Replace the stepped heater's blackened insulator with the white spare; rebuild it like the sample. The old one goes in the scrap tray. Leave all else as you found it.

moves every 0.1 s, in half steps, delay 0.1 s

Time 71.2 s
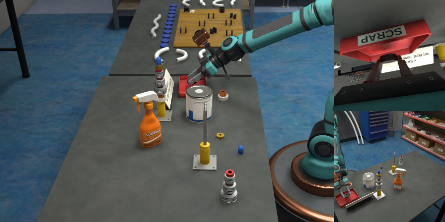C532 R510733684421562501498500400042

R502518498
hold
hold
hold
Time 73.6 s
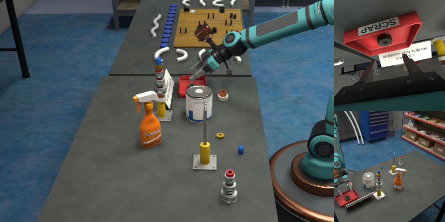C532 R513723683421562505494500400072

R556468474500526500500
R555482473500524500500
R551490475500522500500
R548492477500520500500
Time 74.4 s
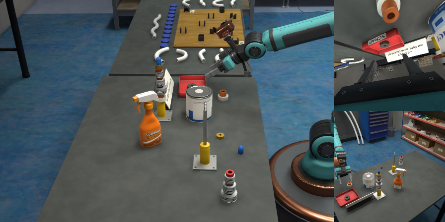C532 R531717673426562527466500406072

R562512451500526500500
R565524445500528500500
R567534444500530500500
R567542444500526500500
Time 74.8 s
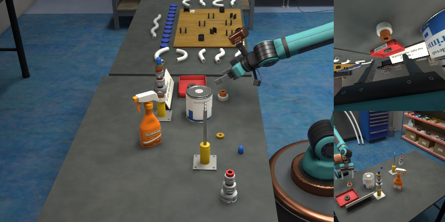C532 R543720663431561539451500413072

R559542449500518500500
R545538461499512498500
R522530480
R505520496
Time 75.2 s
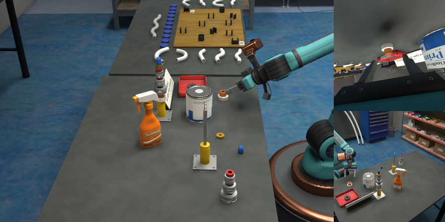C532 R553727655436561547441500419072

hold
hold
R500500500
hold
hold
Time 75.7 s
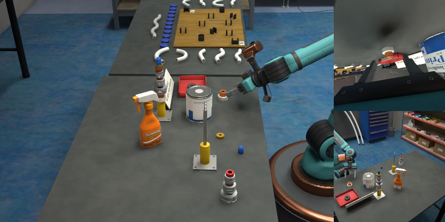C532 R553729655437562547441501419072

hold
hold
hold
R500500500
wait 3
R494506507498502501500
R485514515498504501500
R475524522500506500500
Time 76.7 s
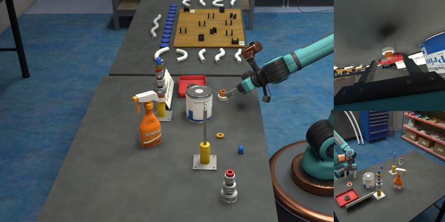C532 R552730656437562547440500420072

R470528526
R467532528500506500500
R468532531501506502500
R471528527501506502500
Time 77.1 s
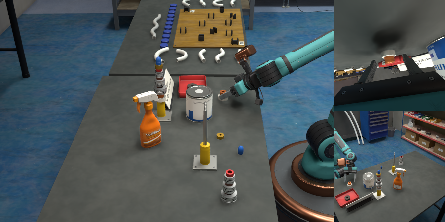C532 R546736661439562549437500422072

R477522522
R488510511500502500500
hold
R501498502
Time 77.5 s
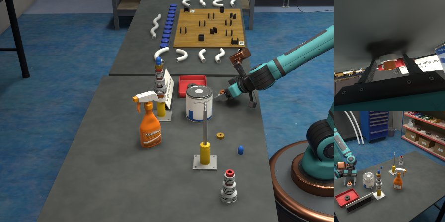C532 R542740664440562550436500423072

hold
hold
R502498499500500500460
R502498499500500500460
R502498499500500500460
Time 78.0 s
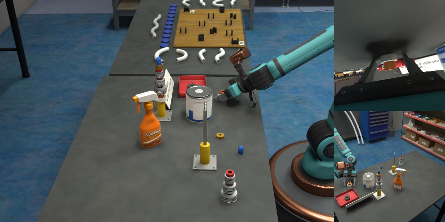C532 R542740664440562551436500423063

R503498501500500500460
R503498501500500500490
R503498501500500500490
R500498500500500500490
hold
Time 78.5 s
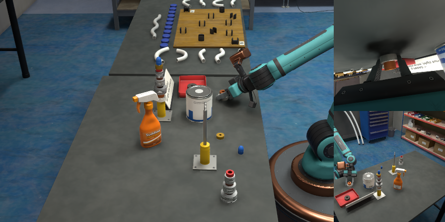C532 R542740664440562551436500423041

hold
hold
R503498501
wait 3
R502484499
R501468497
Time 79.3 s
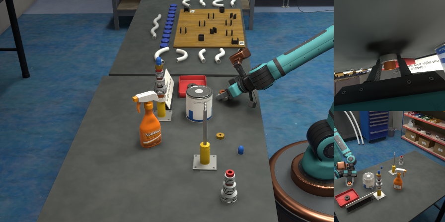C532 R542740664440562550436500423041

R502448483500496500500
R503434467500490500500
R503424440501478502500
R502420417501468502500
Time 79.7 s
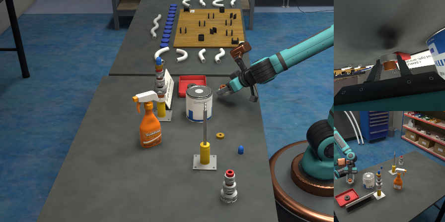C532 R542730660438562548439500421041

R498422402501462502500
R495426394498458501500
R490430392498456501500
R487432390498456500500
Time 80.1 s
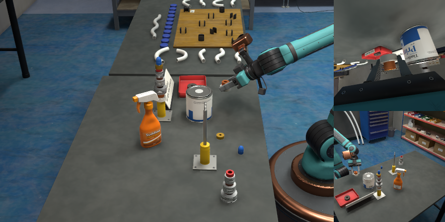C532 R542717643428562533458501409041

R478432390498456500500
R474432390498458500500
R467432391498458500500
R461434393500460502500
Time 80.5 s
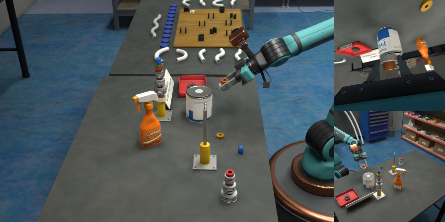C532 R538705623423562513484500401041

R457436394500462502500
R455438392498462502500
R457440393498464500500
R457440391498464501500
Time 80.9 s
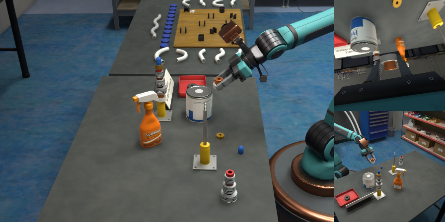C532 R530694604422562494508501400041

R459444389499464502500
R463446387499464502500
R468448384497464501500
R471450383497466501500
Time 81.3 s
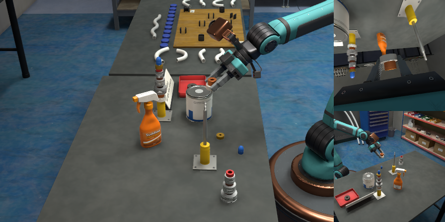C532 R523684583425562478529501404041

R474452384497468501500
R475458387499470502500
R479470399499474502500
R483482416499480502500
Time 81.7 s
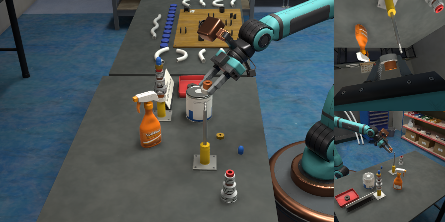C532 R518676562431562463547501412041

R490496445
R496506469499494499500
R498506487
R500502497
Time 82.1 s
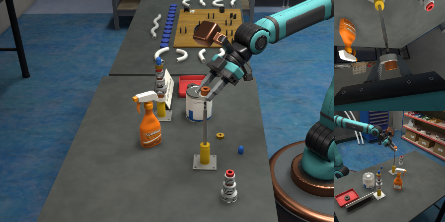C532 R516676553434562458554500416041

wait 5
R503496503
hold
hold
hold
R503510500
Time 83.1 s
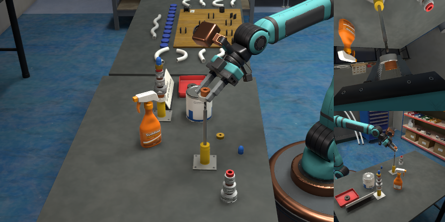C532 R516676552434562458554500416041

R503524500
R503536500
R501540501
R501542501
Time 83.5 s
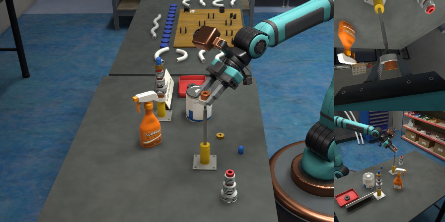C532 R516680552434562458554500416041

R501544501
R504548501
R504556501
R503568503
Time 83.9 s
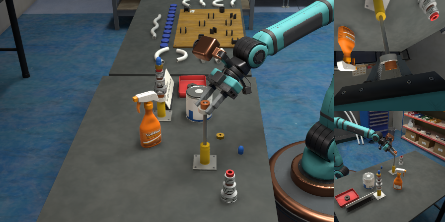C532 R516689552434562458554500416041

R503580503
R503586503
R501588501
R501584501
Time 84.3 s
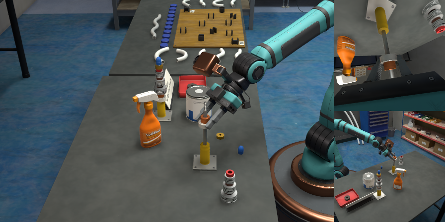C532 R516703552434562458554500416041

R503578500
R504558501
R504536501
R503516503
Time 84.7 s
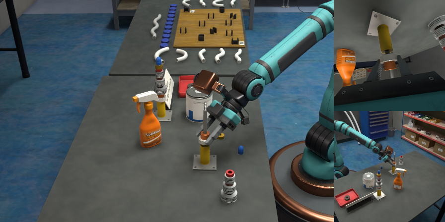C532 R516718552434562458554500416041

hold
hold
R501502501500500500531
hold
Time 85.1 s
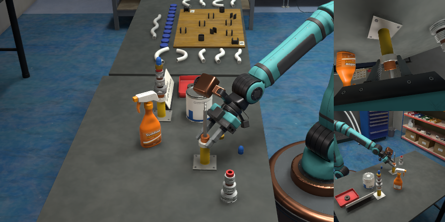C532 R516720552433561457554500416041

hold
hold
hold
hold
R518492510
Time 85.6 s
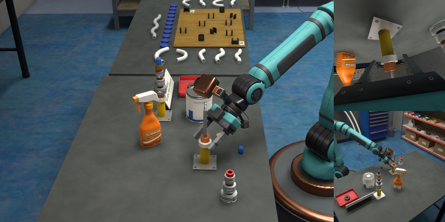C532 R516720552434561457554500416072

R534488520
R549484527
R555486524500498500506
R564496502500494500500
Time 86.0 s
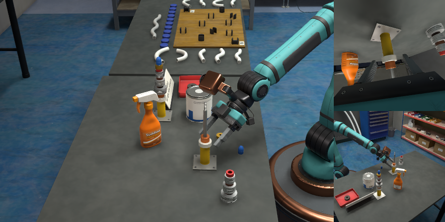C532 R522719556433561457554500416073

R572506471500488500500
R577520436500482500500
R575528414500478500500
R565540398502476499500
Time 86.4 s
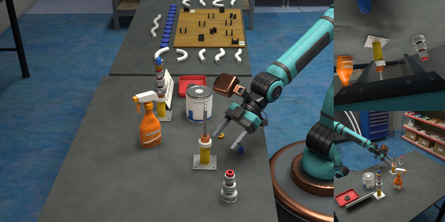C532 R535720549437561452560500420078

R551546388502478499500
R533546385499480498500
R519544388499482498500
R502534410
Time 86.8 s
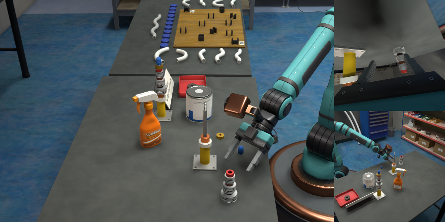C532 R543729530444562445570500429078

R493524436498492501500
R492512467498496501500
R497504488
hold
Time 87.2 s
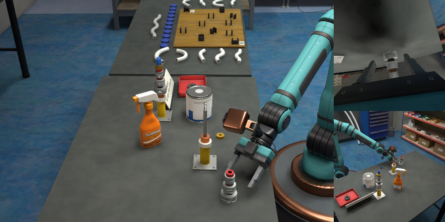C532 R541734519447562442573500432078

hold
hold
R491504489
R480510477
R467520463
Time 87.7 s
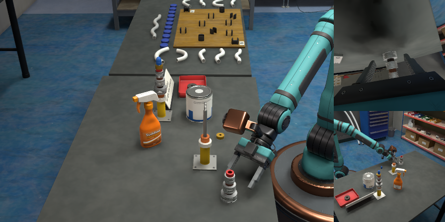C532 R541734519447562442573500432078

R463524459
R464522461
R469516467
R484510479
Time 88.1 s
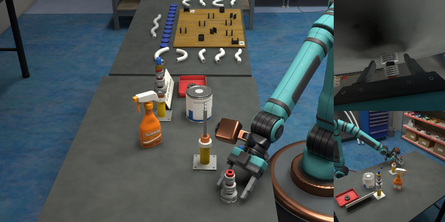C532 R534738511447562442573500432078

hold
hold
hold
hold
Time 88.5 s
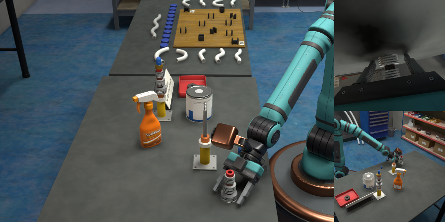C532 R532740509447562442574500432078

R501496502500500500460
R501496502500500500460
R501496502500500500460
R503498501500500500460
R503498501500500500490
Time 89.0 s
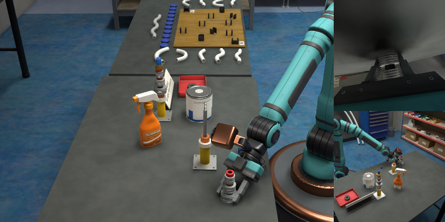C532 R532740509447562442574500432048

R503498501500500500490
R503498501500500500490
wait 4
R503484501
R502470503
R502446511498502501500
R499428522
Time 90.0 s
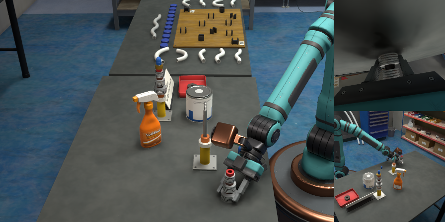C532 R532738509447562442574500432048

R494408538500506500500
R489394553500508500500
R484384559500510500500
R479380553499508503500
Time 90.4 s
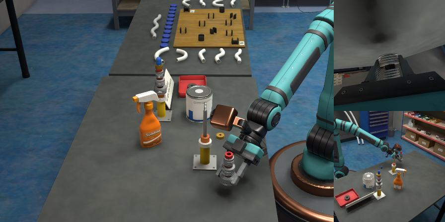C532 R531724514445562444572500430048

R474376545499508503500
R472376537500508500500
R471376543500510500500
R469382553500510500500
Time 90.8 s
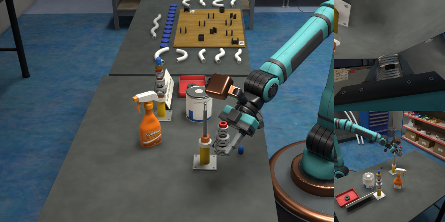C532 R526702523442562446568500427048

R469392571500512503500
R471404586500514503500
R474422592500516503500
R477438590500516500500
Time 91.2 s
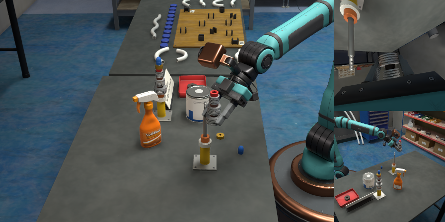C532 R521682534439562451563500422048

R480460579500514500500
R485478564500512500500
R492498542
R498508524501504501500
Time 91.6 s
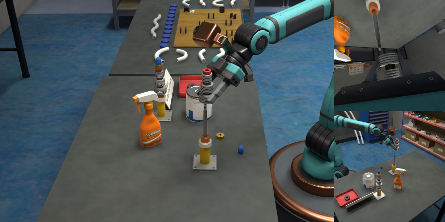C532 R516674549435562456555499417048

R501510510
R501504504500502500500
hold
hold
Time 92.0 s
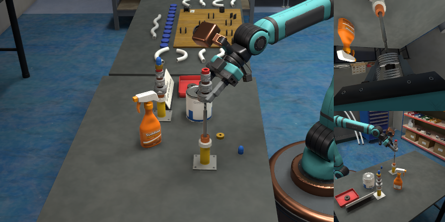C532 R516676552434562458554500416048

hold
R503508503
R503520503
R503534503
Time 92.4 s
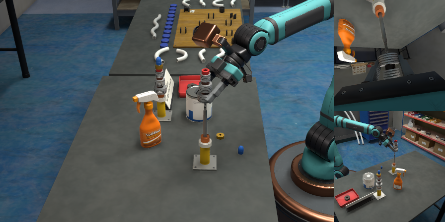C532 R516677552434562458554500416048

R501540501
R501544501
R501546501
R503548503
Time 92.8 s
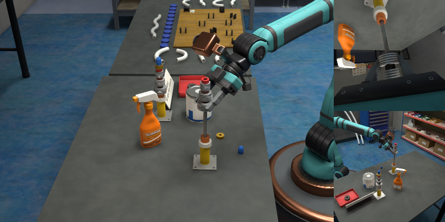C532 R516685552434562458554500416048

R503550503
R503552500
R503554500
R503556500
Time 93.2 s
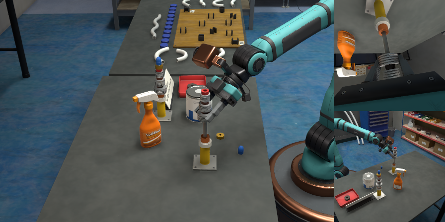C532 R516695552434562458554500416048

R503556503
R501554501
R503552503
R501542501
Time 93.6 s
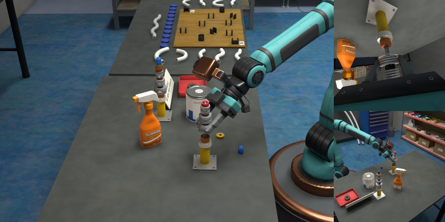C532 R516706552434562458554500416048

R501530501
R501512501
hold
hold
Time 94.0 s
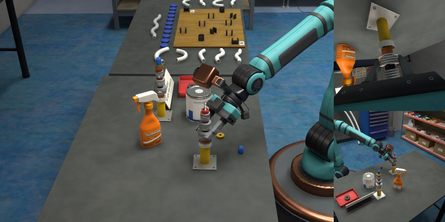C532 R516711552433562458554500416048

R503502500500500500530
hold
hold
R501496501
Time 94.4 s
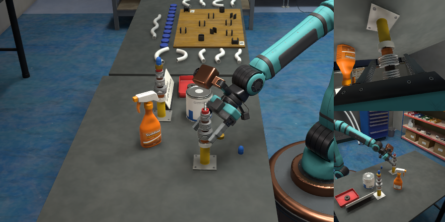C532 R516712552434562458554500416078

hold
hold
hold
R516494510
R531490520
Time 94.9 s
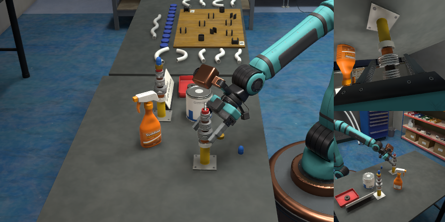C532 R516712552434562458554500416078

R552484533501500499500
R561484541504498496480
R556492545509494489500
R545502545513492479500
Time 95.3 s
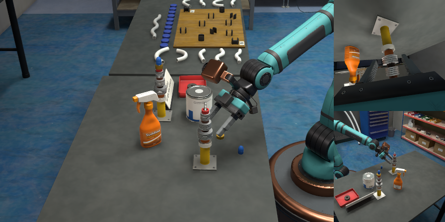C532 R525709558435563458554500416058

R532516547517490472500
R526522552523490468500
R520530557524490466500
R515532557525492467500
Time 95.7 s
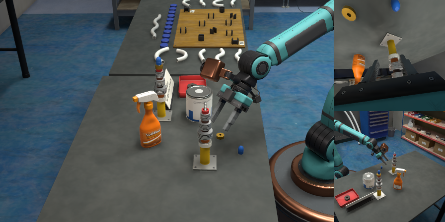C532 R531713567449578463559500420058

R510534557525492466500
R511534558526492468500
R510532558527492467500
R511532560529492469500
